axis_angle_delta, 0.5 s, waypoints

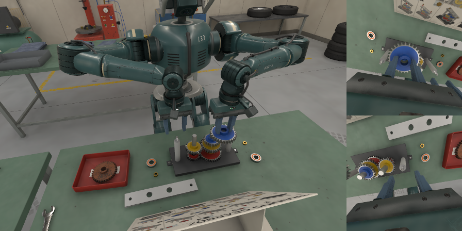R 395 -121 990, 0 0 -100, 1 -100 0, 55. L 464 37 1016, 0 -1 -100, 0 -100 1, 34. Base. Camera 873 -216 1443, -77 14 -62, 21 98 -3

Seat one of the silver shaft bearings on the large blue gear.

right position: -0.8 -9.5 -5.9; rotation: -0.86 0.49 0.15 0.2
left position: -5.8 -8.2 -1.2; rotation: -0.91 0.35 -0.23 0.1; gripper: 0.1
base: 0.0 0.0 0.0
